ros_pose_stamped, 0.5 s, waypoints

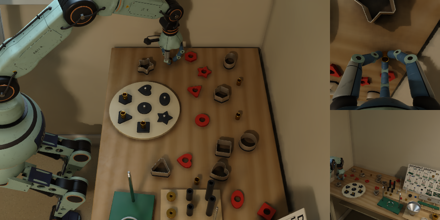R 543 243 820, 1 0 -100, 33 94 0, 15, tips 0 -15 146, 14 8 146, -14 7 146. Base. Camera 503 -876 1987, 1 60 -80, 100 -2 0
pose: {position: {x: 0.5427, y: 0.2434, z: 0.8203}, orientation: {x: 0.170, y: 0.985, z: 0.000, w: 0.004}}
gripper: {position: 0.0151}
thumb: {thumb_x: 0.0000, thumb_y: -0.0155, thumb_z: 0.1463}
index: {index_x: 0.0136, index_y: 0.0075, index_z: 0.1465}
middle: {middle_x: -0.0137, middle_y: 0.0075, middle_z: 0.1465}
base: {forward: 0.0000, left: 0.0000, turn_left: 0.000}

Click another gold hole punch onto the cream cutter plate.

pose: {position: {x: 0.5427, y: 0.2433, z: 0.8192}, orientation: {x: 0.170, y: 0.985, z: 0.002, w: 0.004}}
gripper: {position: 0.0001}
thumb: {thumb_x: 0.0000, thumb_y: -0.0071, thumb_z: 0.1428}
index: {index_x: 0.0035, index_y: 0.0021, index_z: 0.1408}
middle: {middle_x: -0.0035, middle_y: 0.0018, middle_z: 0.1410}
